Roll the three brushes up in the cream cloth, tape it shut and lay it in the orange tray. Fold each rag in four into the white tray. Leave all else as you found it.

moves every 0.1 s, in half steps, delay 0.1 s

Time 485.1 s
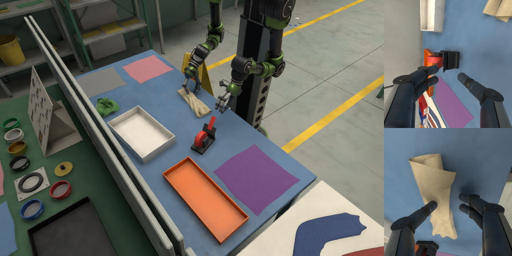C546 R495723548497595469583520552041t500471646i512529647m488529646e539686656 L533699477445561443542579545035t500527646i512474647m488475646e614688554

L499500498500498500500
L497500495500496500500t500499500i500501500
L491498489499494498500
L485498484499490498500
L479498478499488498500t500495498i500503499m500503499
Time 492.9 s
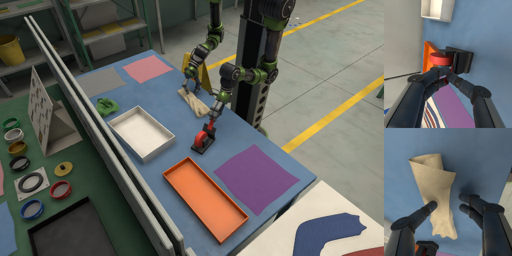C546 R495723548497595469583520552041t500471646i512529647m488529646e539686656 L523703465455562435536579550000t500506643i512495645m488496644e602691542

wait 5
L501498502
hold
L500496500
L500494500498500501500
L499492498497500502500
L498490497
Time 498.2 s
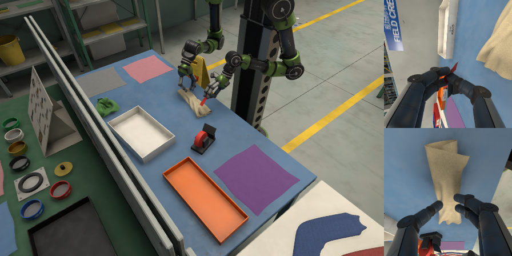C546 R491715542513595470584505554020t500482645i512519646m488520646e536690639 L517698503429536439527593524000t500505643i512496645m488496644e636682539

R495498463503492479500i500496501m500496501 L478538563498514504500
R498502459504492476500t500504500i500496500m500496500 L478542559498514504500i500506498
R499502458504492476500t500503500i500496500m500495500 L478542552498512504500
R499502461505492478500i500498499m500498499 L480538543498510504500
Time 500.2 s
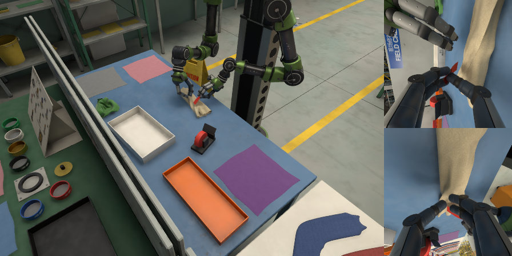C546 R490715528539590478578481560004t500489645i512510646m488510647e526691620 L509713522419531450526595516000t500505643i512496645m488496644e633683527

L501504502
hold
hold
hold
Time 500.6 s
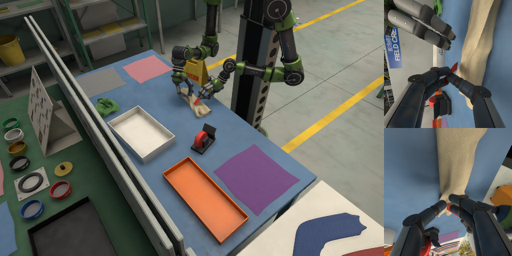C546 R490715528539590478578481560004t500489645i512510646m488510647e526691620 L509714522419531450526595516000t500505643i512496645m488496644e634683527

L501500502
L500502500
L498504501
L497506499
L497508499
L496510498500502500500
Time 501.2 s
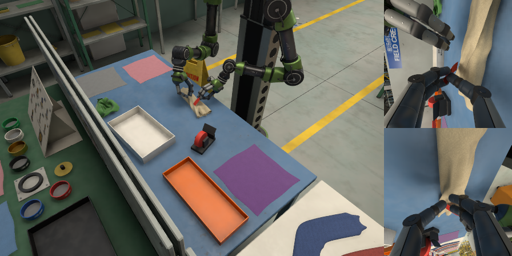C546 R490715528539590478578481560004t500489645i512510646m488510647e526691620 L509715521419531450526595516000t500505643i512496645m488496644e633683527

L496512498
L497514499
L497514499
L497512499
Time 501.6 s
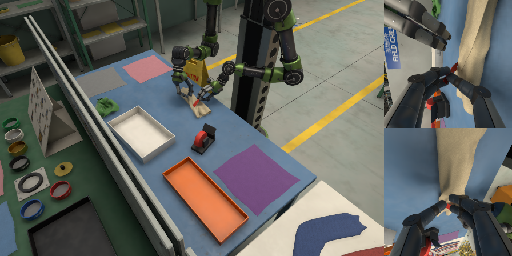C546 R490715528539590478578481560004t500489645i512510646m488510647e526691620 L508717521419531450526595516000t500505643i512496645m488496644e633683528

L497510499
L500510500
L501508502
hold
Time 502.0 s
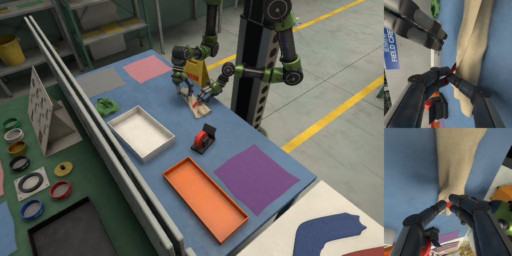C546 R490715528539590478578481560004t500489645i512510646m488510647e526691620 L508719521419531450526595516000t500505643i512496645m488496644e633683529

R501498502 L501502502
hold
hold
hold
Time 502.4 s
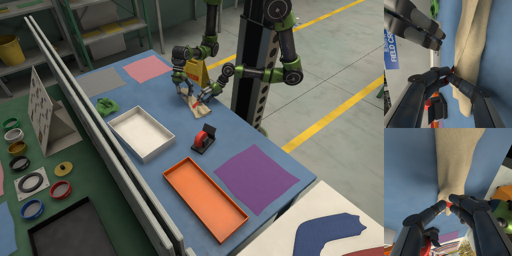C546 R490715528539590478578481560004t500489645i512510646m488510647e526691620 L508720521419531450526595516000t500505643i512496645m488496644e633683529

hold
hold
L502498503
L505498504
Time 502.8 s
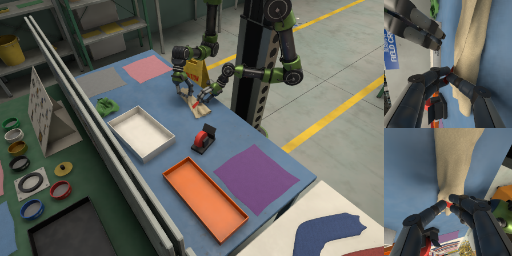C546 R490715528539590478578481560004t500489645i512510646m488510647e526691620 L508720521419531450526595516000t500505643i512496645m488496644e633683529

L506498506
L508500505
L508500505
L508500505
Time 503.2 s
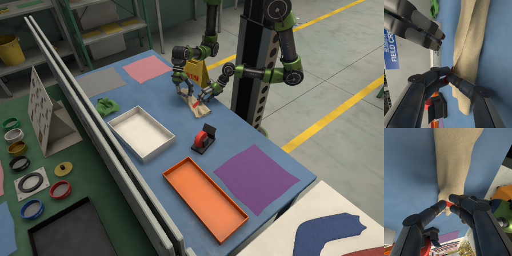C546 R490715528539590478578481560004t500489645i512510646m488510647e526691620 L508720521419531450526595516000t500505643i512496645m488496644e633683528

L506498506
L506498506
hold
hold
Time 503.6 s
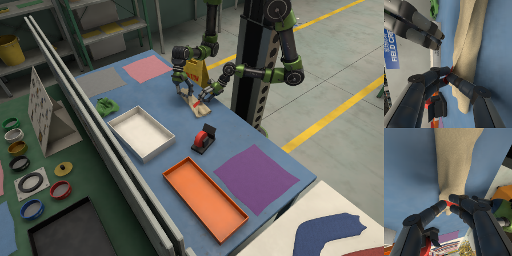C546 R490715528539590478578481560004t500489645i512510646m488510647e526691620 L509720522419531450526595516000t500505643i512496645m488496644e634683527

L502500503
hold
hold
hold
L500498500
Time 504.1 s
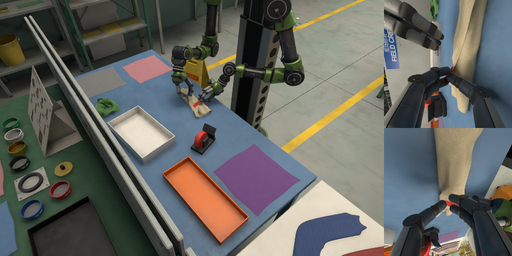C546 R490715528539590478578481560004t500489645i512510646m488510647e526691620 L510720522419531450526595516000t500505643i512496645m488496644e634683527

L500496500501500497500
L503492501502500496500
L503488501504498495500
L503486501503498493500
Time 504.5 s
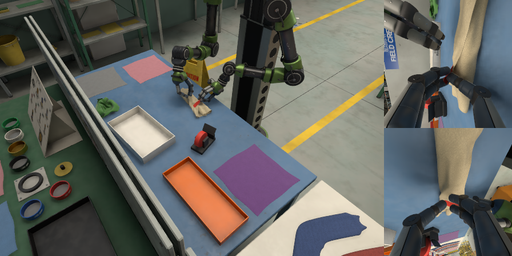C546 R490715528539590478578481560004t500489645i512510646m488510647e526691620 L510719522419532451527595517000t500505643i512496645m488496644e634683527

L502482499505500492500
L503482501505500490500
L503482501505500490500
L503480501505500490500
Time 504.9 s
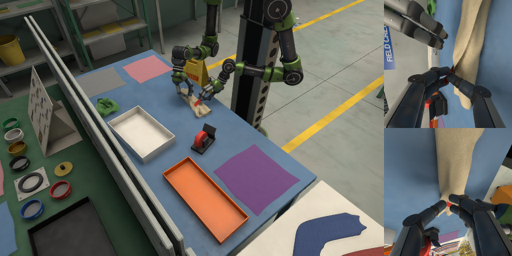C546 R490715528539590478578481560004t500489645i512510646m488510647e526691620 L510717522421538451532593520000t500505643i512496645m488496644e633683528

L503480501505500490500
L503482501506500491500
L503486501506498491500
L503488501505498492500
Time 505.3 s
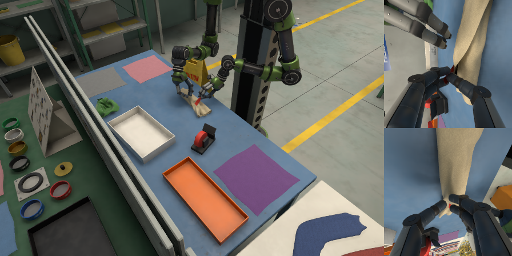C546 R490715528539590478578481560004t500489645i512510646m488510647e526691620 L510714522424544453537590523000t500505643i512496645m488496644e631684530

hold
L500496500501500497500
L500498500
hold
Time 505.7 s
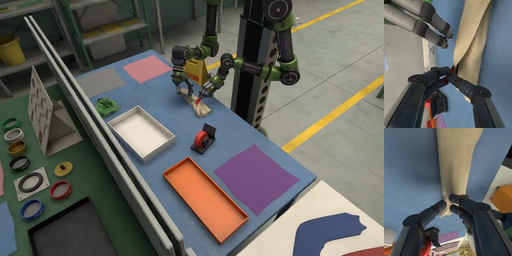C546 R490715528539590478578481560004t500489645i512510646m488510647e526691620 L511713522425547453540588525000t500505643i512496645m488496644e629685531

hold
R502500499502498499500
R503500498503498498500 L502500503
R506500494508498495500 L505504504499500503500
R507498493513496494500 L505506504499500506500
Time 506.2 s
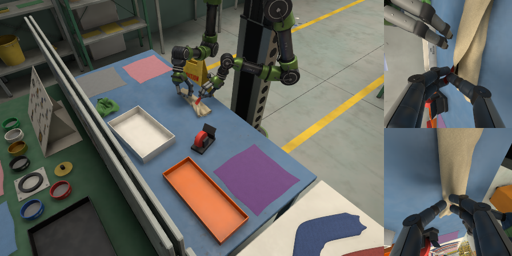C546 R490715528539589479577480560004t500489645i512510646m488510647e525691619 L511713522425547453540588525000t500505643i512496645m488496644e629685531

R510498489517494494500 L506508506497500507500
R510498486519494493500i500499500m500499500 L506510506495500508500
R511500484521494492500m500499500 L506510506495502508500
R511500484521494492500m500499500 L508512505495500508500
